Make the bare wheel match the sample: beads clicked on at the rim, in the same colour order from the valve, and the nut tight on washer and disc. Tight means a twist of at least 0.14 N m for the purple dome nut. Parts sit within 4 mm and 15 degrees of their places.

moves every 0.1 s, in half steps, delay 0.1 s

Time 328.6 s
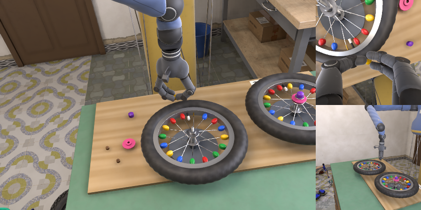C542 R499668441499600499405499532002t500485658i515504658m485515660e411521433

R551508467499442501500
R546510471499448499500
R541508476499456499500e523518495
R529504481499466499500e508534500
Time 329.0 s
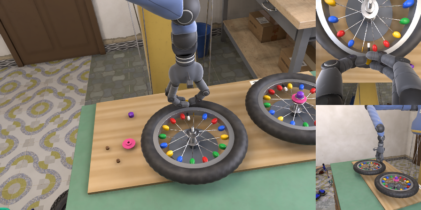C542 R510670434499600498400499491002t500485658i515504658m485515660e423519431

R520502487497474500500e503526500
R512500495
R507502502500496500500
hold
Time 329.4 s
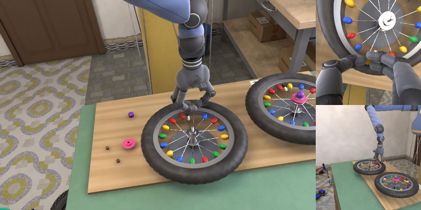C542 R514671431500600497404499472002t500485658i515504658m485515660e425523430

hold
R500500497501506499500
R499506493503512500500
R500510492504514502500
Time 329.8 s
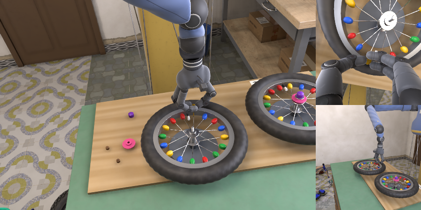C542 R515672431500600498404500473002t500485658i515504658m485515660e425524430

R502514496503510500500
R501516499
R499516501500502500500
R500514503t500504499m500492496
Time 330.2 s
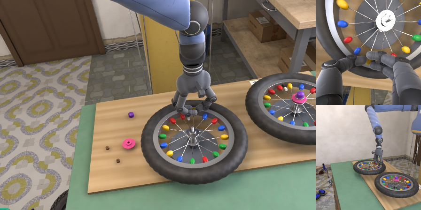C542 R514675429500600500402500480002t500485658i515504658m485515660e425527431

R503514503
hold
R501500501
hold
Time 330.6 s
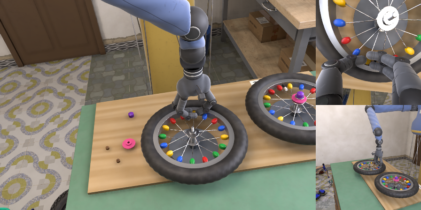C542 R515678429500600500402500480002t500484660i515504658m485514660e426529431

hold
Rt500504498i500499500m500494497
Rt500501499m500498499
Rt500499500i500501500m500501500
Rt500497500i500503500m500502500
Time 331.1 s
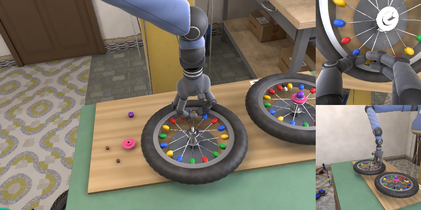C542 R514678429500600500402500480002t500484660i515504658m485514660e426529431

Rt500496500i500505500m500504500
Rt500495500i500511501m500505500
Rt500498500i500511502m500502500
Rt500500499
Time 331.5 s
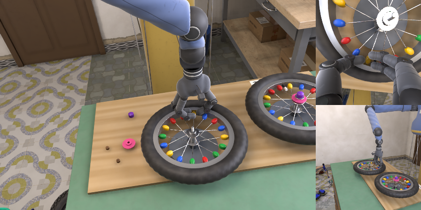C542 R514678429500600500402500480013t500480660i515511658m485518660e426529431

Ri500504501
Ri500502501
hold
R500492500497502500500
R500488497494506500500i500501500
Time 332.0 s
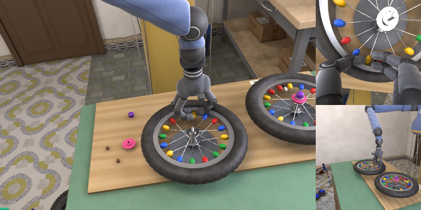C542 R514678429500600500402500480015t500480659i515517660m485518660e426529431

R502488496492508500500
R501492499492506500500
hold
hold
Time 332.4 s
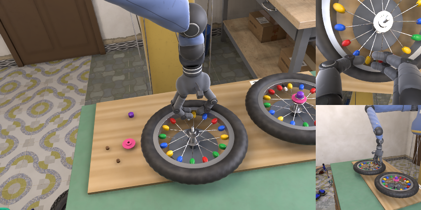C542 R514676428500600495401499485015t500480659i515518660m485518660e425528431

R501498501499500501500
Rt500505500i500495500m500495500
hold
R501496501t500505500i500495500m500495500
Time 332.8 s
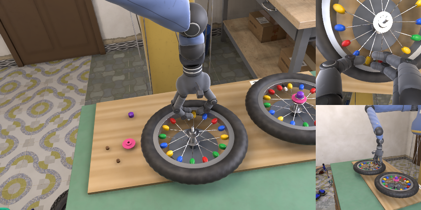C542 R514676428500600494401499485011t500483659i515516660m485516660e425528431

Rt500504500i500495500m500494500
Rt500503500i500495500m500495500
Rt500504500i500495500m500494500
Rt500504500i500496500
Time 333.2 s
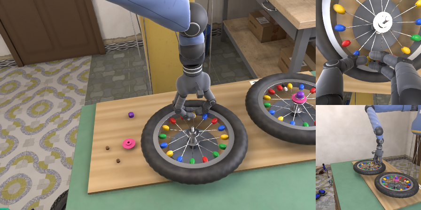C542 R514676428500600494401499485000t500487659i515510660m485509661e425528431

Rt500501500i500499500m500499500
R501502501t500501499i500498499m500498499
R501510501t500503498i500496498m500497498
R500516503t500504498m500496498
